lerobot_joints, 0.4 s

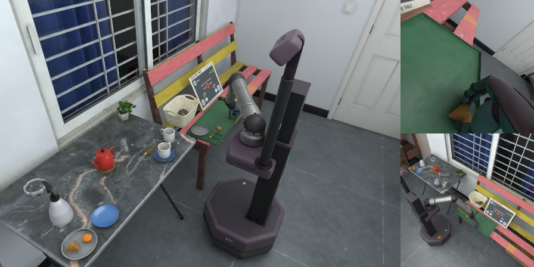R joints 49 76 -10 66 -56 23 101, 372 -569 519, 0 0 -100, -20 -98 0, 29, tips 15 19 124, 24 65 126, 6 61 126, -10 40 65, -21 39 59. Torso joints 500. Base. Camera -191 1217 1771, 33 -71 -62, -88 -47 7
{"j1.pos": 49.3, "j2.pos": 76.1, "j3.pos": -9.7, "j4.pos": 66.3, "j5.pos": -55.7, "j6.pos": 23.0, "j7.pos": 101.2, "grip.pos": 31, "thumb_x.pos": 15.0, "thumb_y.pos": 18.6, "thumb_z.pos": 124.3, "index_x.pos": 23.9, "index_y.pos": 65.1, "index_z.pos": 125.5, "middle_x.pos": 6.2, "middle_y.pos": 60.9, "middle_z.pos": 125.7, "ring_x.pos": -9.9, "ring_y.pos": 40.4, "ring_z.pos": 65.2, "little_x.pos": -21.2, "little_y.pos": 39.3, "little_z.pos": 58.9, "t1.pos": 500.5, "forward.pos": 0.0, "left.pos": 0.0, "turn_left.pos": 0.0}

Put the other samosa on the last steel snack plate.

{"j1.pos": 49.0, "j2.pos": 73.2, "j3.pos": -8.4, "j4.pos": 68.8, "j5.pos": -57.2, "j6.pos": 24.0, "j7.pos": 101.7, "grip.pos": 14, "thumb_x.pos": 15.1, "thumb_y.pos": 26.1, "thumb_z.pos": 123.3, "index_x.pos": 23.0, "index_y.pos": 60.6, "index_z.pos": 124.8, "middle_x.pos": 6.2, "middle_y.pos": 57.7, "middle_z.pos": 124.3, "ring_x.pos": -9.9, "ring_y.pos": 40.3, "ring_z.pos": 61.1, "little_x.pos": -20.9, "little_y.pos": 39.3, "little_z.pos": 55.3, "t1.pos": 501.6, "forward.pos": 0.0, "left.pos": 0.0, "turn_left.pos": 0.0}
